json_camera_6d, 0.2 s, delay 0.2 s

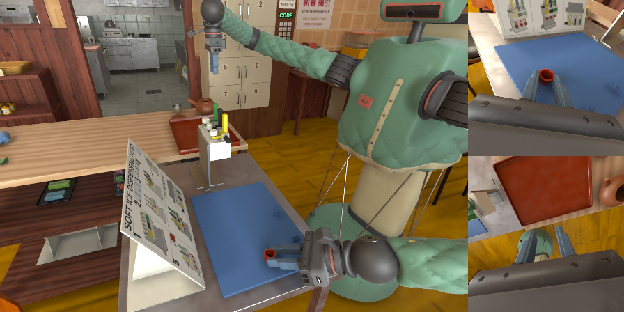R -80 -351 994, -1 86 50, -28 -49 83, 36. L 96 238 581, -87 16 47, 35 -46 81, 26. Base. Camera 519, 1 -87 -50
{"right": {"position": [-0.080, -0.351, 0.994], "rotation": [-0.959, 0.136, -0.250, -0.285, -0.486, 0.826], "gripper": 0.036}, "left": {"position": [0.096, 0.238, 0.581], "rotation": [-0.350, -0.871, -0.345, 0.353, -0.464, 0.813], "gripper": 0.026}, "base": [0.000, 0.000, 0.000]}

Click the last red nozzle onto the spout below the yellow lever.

{"right": {"position": [-0.080, -0.351, 0.994], "rotation": [-0.959, 0.136, -0.251, -0.285, -0.486, 0.826], "gripper": 0.036}, "left": {"position": [0.095, 0.225, 0.580], "rotation": [-0.351, -0.871, -0.345, 0.352, -0.464, 0.813], "gripper": 0.000}, "base": [0.000, 0.000, 0.000]}
